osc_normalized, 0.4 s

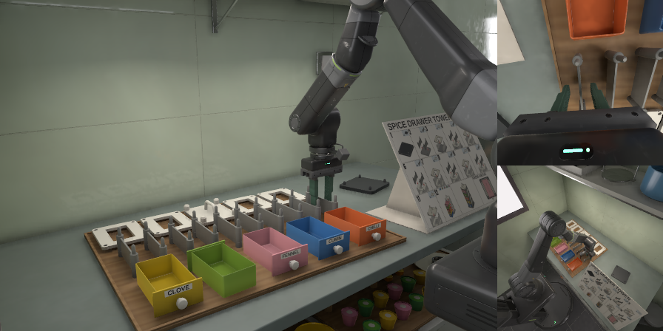R 595 -83 50, 0 0 -100, 8 100 0, 40. Base. Camera -141 702 410, 79 -57 -24, -59 -80 -3

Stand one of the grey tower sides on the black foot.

[-0.001, 0.005, -0.062, 0.000, 0.000, 0.000, 0.28, 0.000, 0.000, 0.000]
